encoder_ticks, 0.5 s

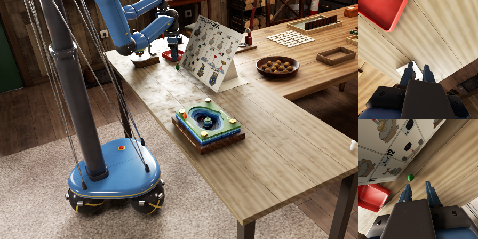R joints -21 5 102 0 -106 57, 436 -82 91, 0 -1 -100, -59 -81 1, 38. L joints 11 20 82 1 -102 -156, 552 307 102, 0 -1 -100, -58 82 -1, 28. Torso joints 777. Base. Camera -263 -1717 830, 33 77 -54, 90 -43 -8
1810,2100,3204,2042,839,2696,38,2175,2281,2980,2054,886,274,28,777,0,0,2048

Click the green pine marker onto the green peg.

1800,2134,3137,2046,878,2627,38,2301,2415,2760,2048,972,236,28,777,0,0,2048
